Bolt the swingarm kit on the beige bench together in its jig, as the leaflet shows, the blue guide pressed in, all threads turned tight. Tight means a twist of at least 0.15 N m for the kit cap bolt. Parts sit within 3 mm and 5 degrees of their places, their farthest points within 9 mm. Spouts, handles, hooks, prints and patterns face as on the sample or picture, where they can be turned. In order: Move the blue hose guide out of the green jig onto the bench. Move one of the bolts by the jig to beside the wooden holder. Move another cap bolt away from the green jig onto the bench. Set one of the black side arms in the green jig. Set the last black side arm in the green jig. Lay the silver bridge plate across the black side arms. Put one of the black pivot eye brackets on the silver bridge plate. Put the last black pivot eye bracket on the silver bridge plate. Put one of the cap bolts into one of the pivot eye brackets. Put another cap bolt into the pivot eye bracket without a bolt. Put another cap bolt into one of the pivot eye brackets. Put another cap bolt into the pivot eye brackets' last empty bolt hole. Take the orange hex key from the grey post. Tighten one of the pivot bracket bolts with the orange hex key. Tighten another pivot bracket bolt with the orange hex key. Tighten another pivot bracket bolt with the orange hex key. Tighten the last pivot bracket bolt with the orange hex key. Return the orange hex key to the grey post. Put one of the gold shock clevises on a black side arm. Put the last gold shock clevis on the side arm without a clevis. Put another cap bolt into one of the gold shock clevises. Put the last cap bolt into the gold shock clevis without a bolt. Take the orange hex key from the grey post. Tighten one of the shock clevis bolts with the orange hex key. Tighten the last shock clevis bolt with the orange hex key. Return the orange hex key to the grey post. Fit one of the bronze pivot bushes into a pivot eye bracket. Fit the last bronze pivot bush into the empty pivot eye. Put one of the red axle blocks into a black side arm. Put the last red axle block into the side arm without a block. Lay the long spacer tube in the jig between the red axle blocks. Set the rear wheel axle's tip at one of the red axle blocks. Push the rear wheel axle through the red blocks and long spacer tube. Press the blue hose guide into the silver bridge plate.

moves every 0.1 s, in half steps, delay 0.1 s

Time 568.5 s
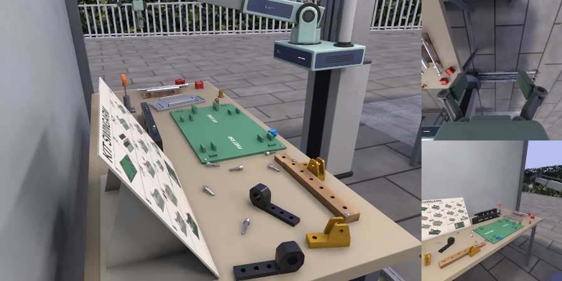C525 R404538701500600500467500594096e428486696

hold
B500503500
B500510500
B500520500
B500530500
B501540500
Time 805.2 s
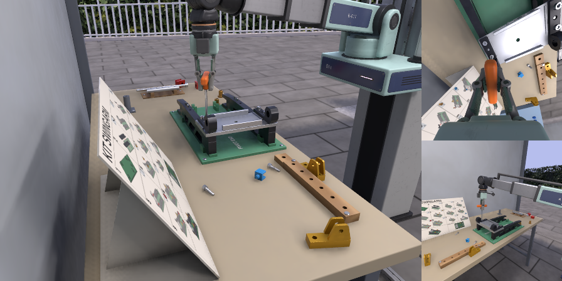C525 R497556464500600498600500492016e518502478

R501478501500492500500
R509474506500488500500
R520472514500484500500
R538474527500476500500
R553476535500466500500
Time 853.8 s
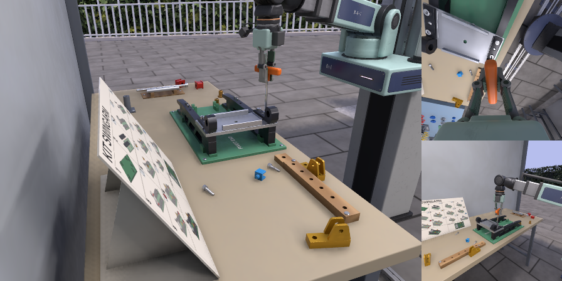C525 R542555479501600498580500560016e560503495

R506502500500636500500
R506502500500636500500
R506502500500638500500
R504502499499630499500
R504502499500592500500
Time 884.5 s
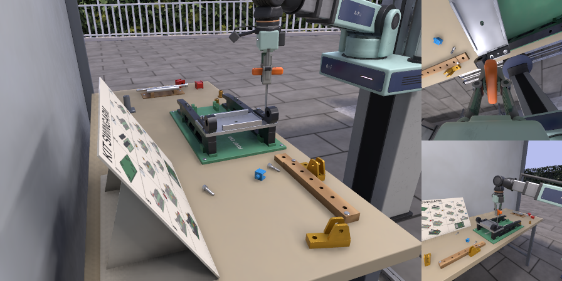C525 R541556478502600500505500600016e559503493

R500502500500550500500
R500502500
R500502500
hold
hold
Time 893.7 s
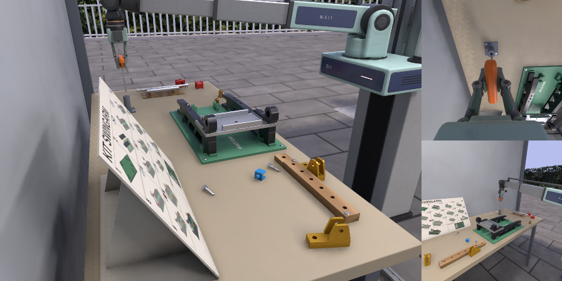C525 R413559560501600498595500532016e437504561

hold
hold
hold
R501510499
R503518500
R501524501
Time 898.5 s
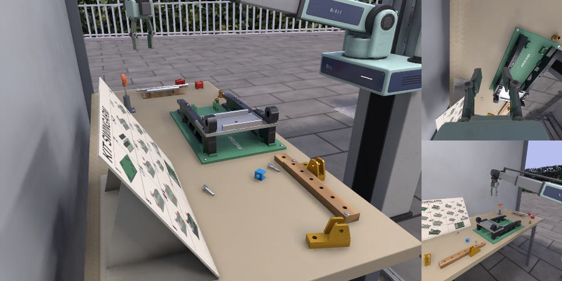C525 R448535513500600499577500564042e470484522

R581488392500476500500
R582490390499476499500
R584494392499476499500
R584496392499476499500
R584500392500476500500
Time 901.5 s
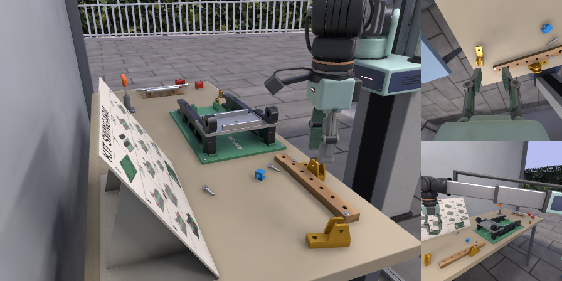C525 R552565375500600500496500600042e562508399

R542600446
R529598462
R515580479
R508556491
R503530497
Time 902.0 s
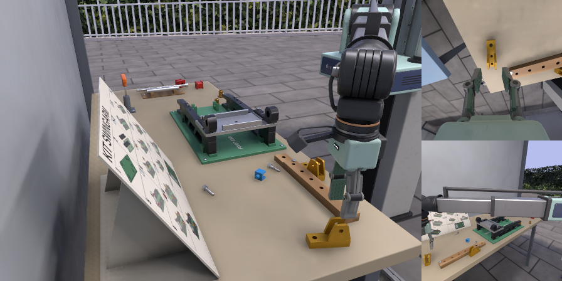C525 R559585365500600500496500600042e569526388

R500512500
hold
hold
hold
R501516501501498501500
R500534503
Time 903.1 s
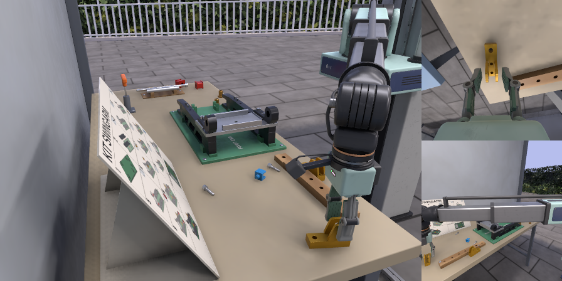C525 R559597365500600501495499600042e570537388

R500510500
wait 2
R500500500500500500460
R500500500500500500460
R500500500500500500460
hold
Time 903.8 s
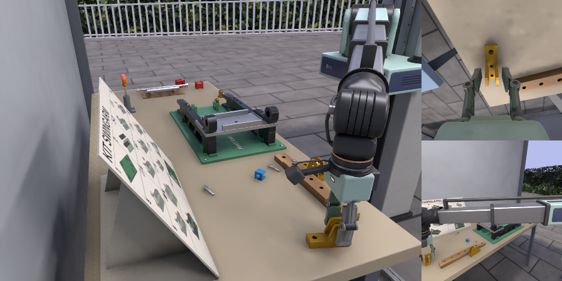C525 R559599365500600501495499600042e570540388

R500500500500500500471
hold
R500496500
R500480500
R499460507500498500500
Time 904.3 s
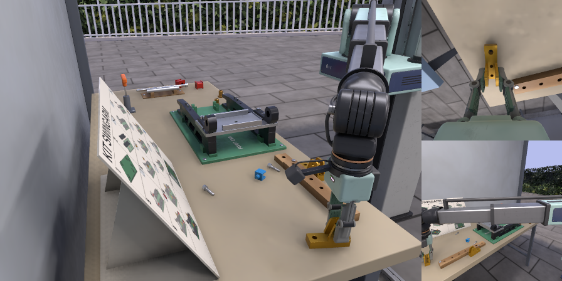C525 R559599365500600501495499600023e570540388

R492440534500486500500
R486430565500474500500
R480430595500464500500
R476436611500458500500
R473446619500456500500
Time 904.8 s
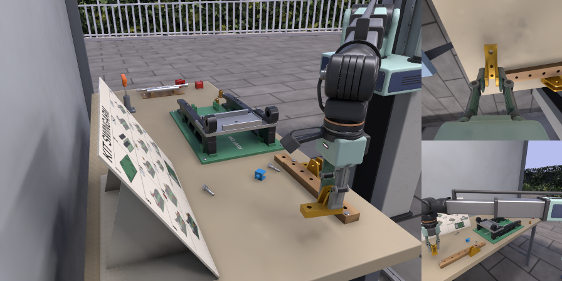C525 R557586377500600500480500598023e568529397

R473450622500454500500
R473454625500454500500
R471456623500454500500
R471458626500454500500
R471462626501454501500
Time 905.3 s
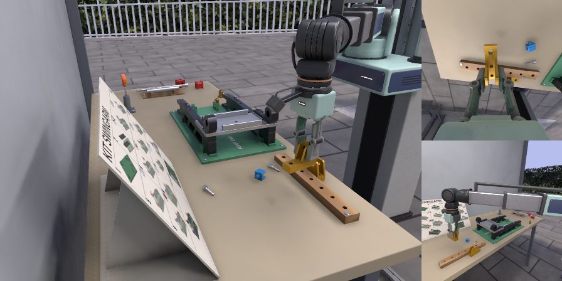C525 R551575403500600500448500585023e565520422

R471464626501454501500
R471464626501454501500
R470466628501454499500
R471468629500454500500
R471470629500454500500
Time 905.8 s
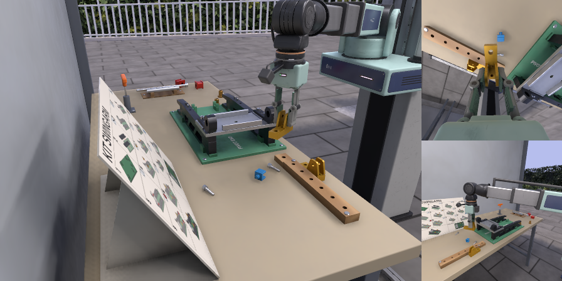C525 R545567431500600500422500562023e561513448

R471474629501454501500
R471476629501454501500
R471476629501454501500
R471478629501456501500
R471480629501456501500
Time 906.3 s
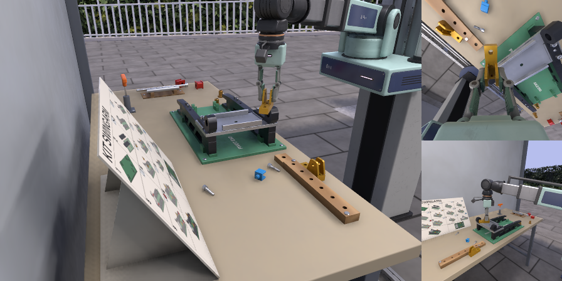C525 R539562460500600499405500532023e558508474

R470484630501456501500
R470486630501458499500
R471490632501458499500
R470492630501460499500
R471496632501460501500
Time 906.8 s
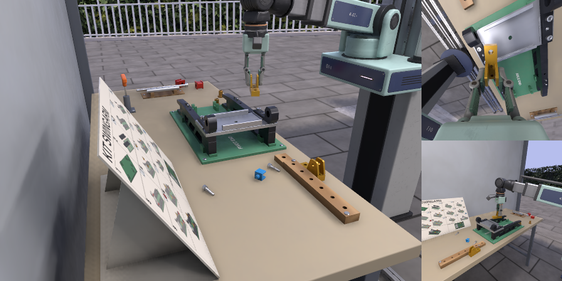C525 R533558488500600499400500500023e554506499

R470500630501462501500
R470510630501466501500
R471518629501470501500
R471534626501476501500
R474546618501480501500
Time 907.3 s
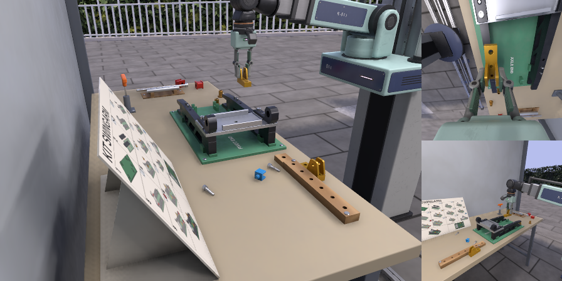C525 R527560516500600500403500474023e550507523

R478564594
R484574568
R492568537
R494552517
R499528504
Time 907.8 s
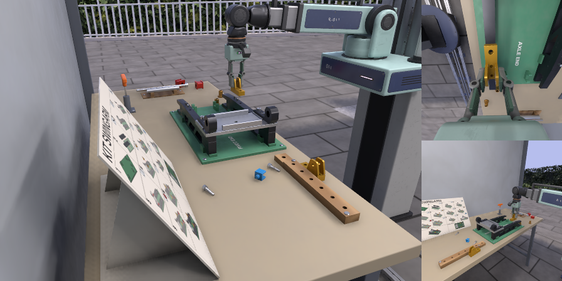C525 R523574533500600500405500468023e548518539

hold
hold
hold
R501506499
R501512499
R501516499
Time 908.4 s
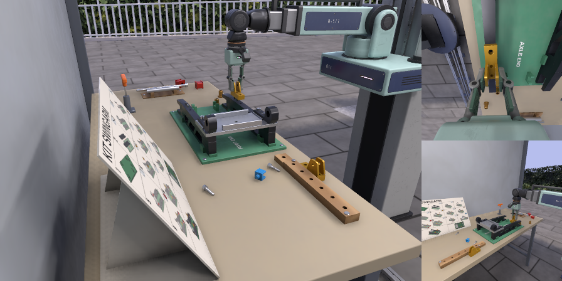C525 R523577533499600500405500468023e548521539

R500514500
R500514500
R500514500
R500514500
R500514500
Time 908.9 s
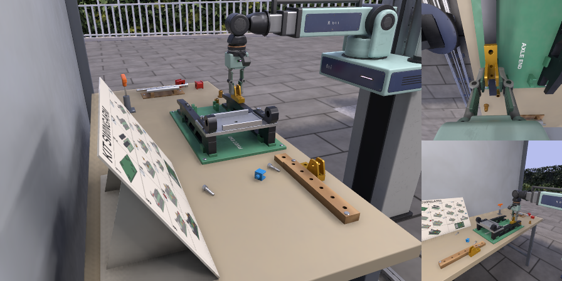C525 R523580533500600500405500468023e548523539

hold
hold
hold
R500506500500500500518
hold
hold
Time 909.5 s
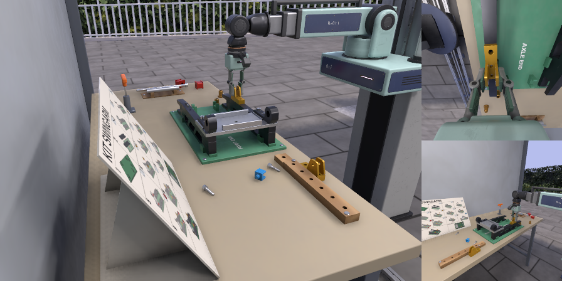C525 R523581533500600500405500468024e548524539

hold
R500490500
R500472500
R499450499
R501432496
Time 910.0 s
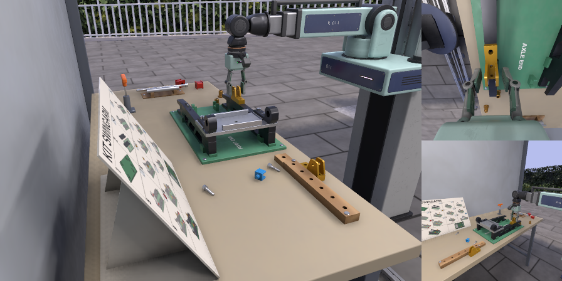C525 R523580533500600500405500468042e548523539

R510430476
R524436445500498500500
R536452412500496500500
R544468392
R548482385499496499500
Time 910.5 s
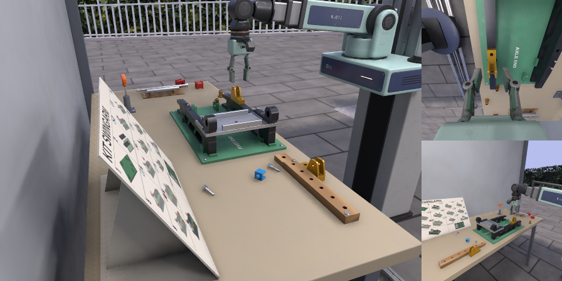C525 R526566526499600500406499467042e550512533

R550492381499496499500
R550496381499494499500
R550500378
R550504378500496500500
R550506378500496500500
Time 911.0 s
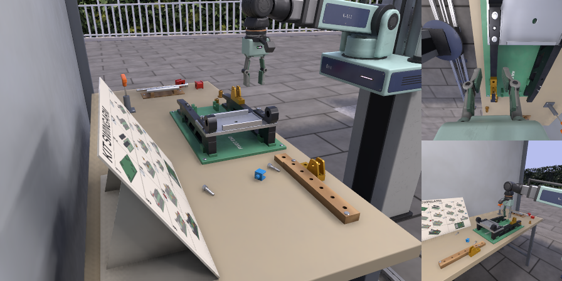C525 R537564500500600500407500464042e559510512

R548510379499496499500
R550512381499496499500
R548514382499496499500
R550516381499496499500
R550518381499496499500
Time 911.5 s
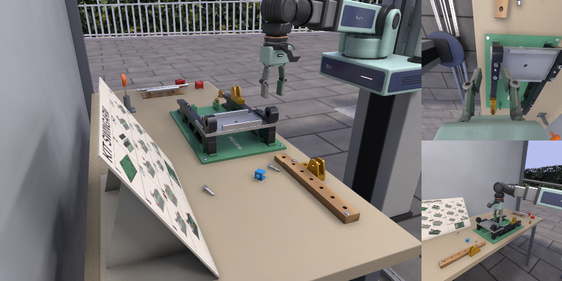C525 R547566474500600501408500461042e566512490

R550520381499496499500
R548524382497496500500
R548528382499496501500
R547532384500496500500
R547538384
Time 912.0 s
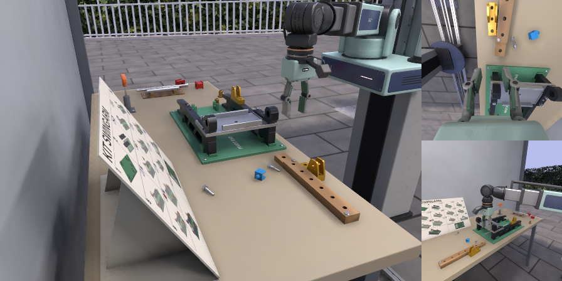C525 R558571448500600500409500458042e573516467

R543544394499498499500
R537552411
R528552435
R515546465
R507532484
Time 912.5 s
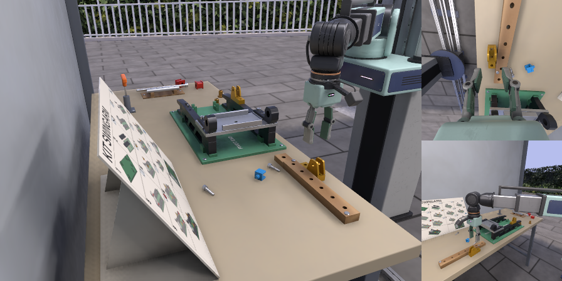C525 R566580426500600500410500457042e579524447

R501518499
R500506500
hold
hold
hold
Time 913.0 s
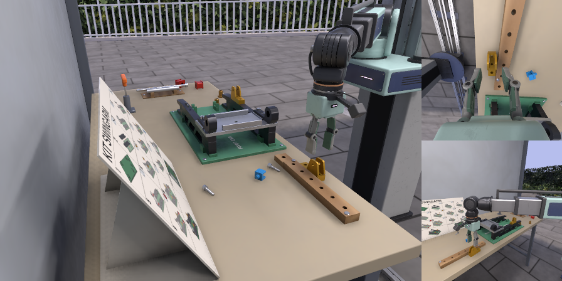C525 R567585424500600500410500457042e580527445

R500516500500504500500
R500534500500508500500
R499548499
R499550499500504500500
R500544500
R500534500
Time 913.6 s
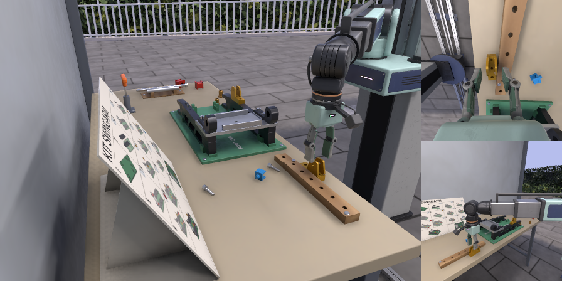C525 R567591424500600500408500460042e580533445

R501520501
R500508500
hold
hold
R500500500500500500460
R500500500500500500460
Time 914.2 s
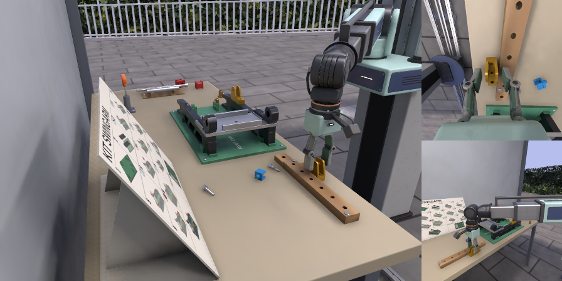C525 R567596424500600500408500460042e580537445

R500500500500500500460
R500500500500500500468
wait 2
R500498500
R500480500
R500458500
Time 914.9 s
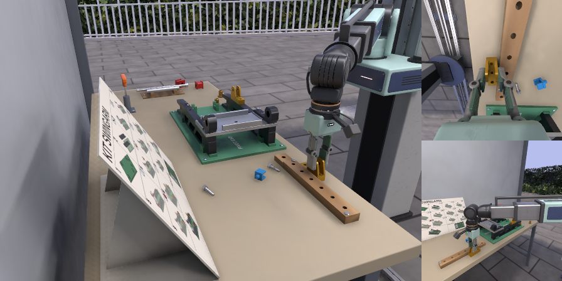C525 R567596424500600500408500460024e580537445

R500424500
R499400501500502500500
R490386510500512500500
R480388520500524500500
R471406530500536500500
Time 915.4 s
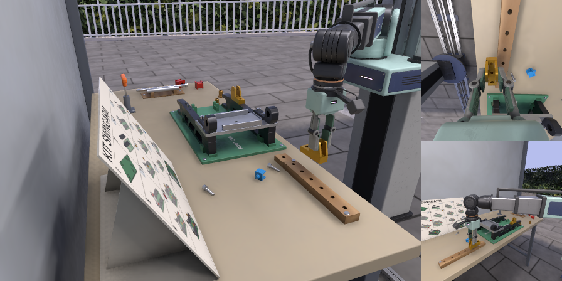C525 R567580424500600500407500462024e580523446

R468428536500542500500
R465450538500546500500
R464462540500546500500
R462470539500546500500
R462472539500546500500
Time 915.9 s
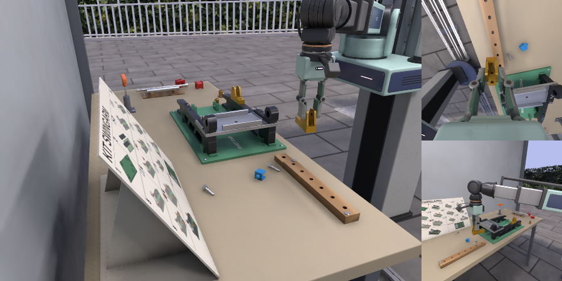C525 R560564432500600499400500492024e574510452

R462476539501546501500
R462480539503546500500
R462482539500546500500
R461484540500546500500
R462486541500546500500
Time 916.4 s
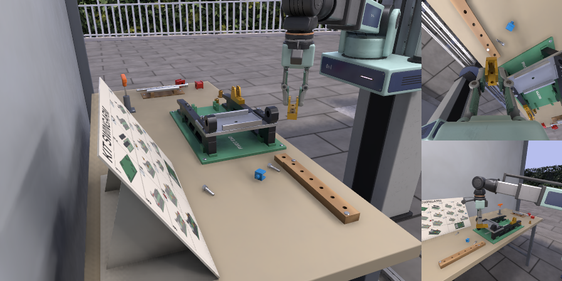C525 R552559440500600500404500526024e567506459

R462488541500546500500
R462490539500546500500
R461490540500546500500
R461492540501546501500
R462492541501546501500
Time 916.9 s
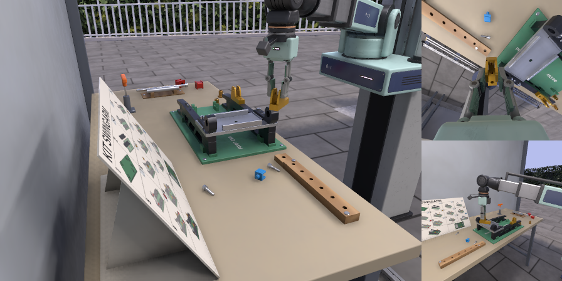C525 R543556449500600499418500558024e560504467

R462494541501546501500
R461494540500546500500
R459496541500546500500
R461496540500546500500
R462496541500546500500
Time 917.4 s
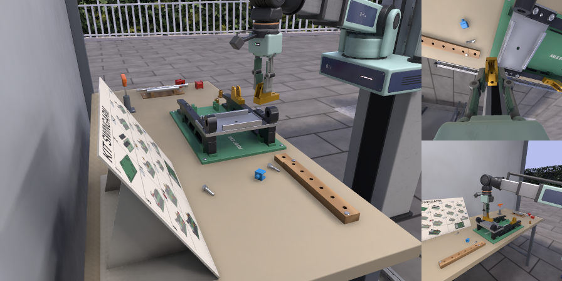C525 R535555458500600500443500582024e553503475

R461498540500546500500
R459498541500546500500
R459500541500546500500
R459500544500546500500
R459500544500546500500
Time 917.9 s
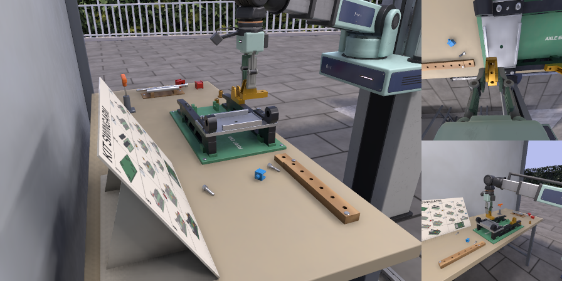C525 R526555467500600500475500597024e546502482

R459500544501546501500
R458502543501546501500
R458504543501546501500
R458504543500546500500
R458504543500546500500
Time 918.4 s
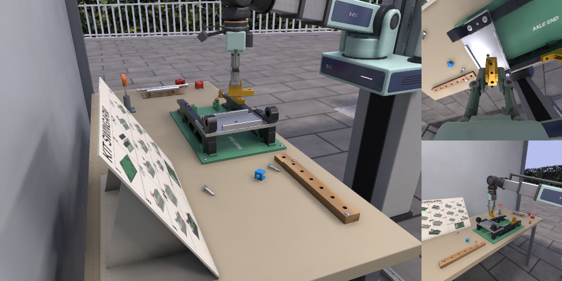C525 R517555477500600500510500600024e538503490

R458504546500546500500
R458506546500546500500
R457506547500546500500
R455508546500546500500
R455508546500546500500
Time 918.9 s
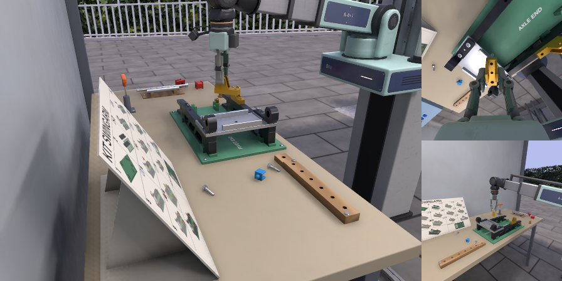C525 R508557487500600500543500590024e530504498

R454510547500546500500
R454510550500546500500
R452512551500546500500
R452514551500546500500
R448516553501546501500
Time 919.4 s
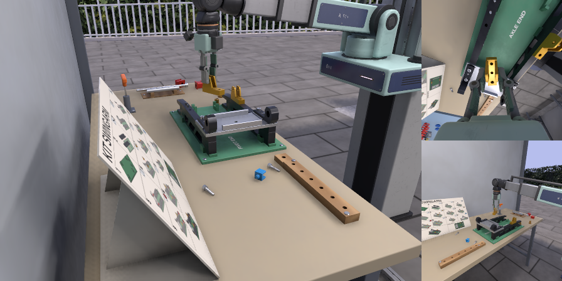C525 R498559497500600500572500570024e521505507

R445520556501546501500
R438526563501546501500
R437534567500544500500
R437542567500534500500
R443550561500520500500
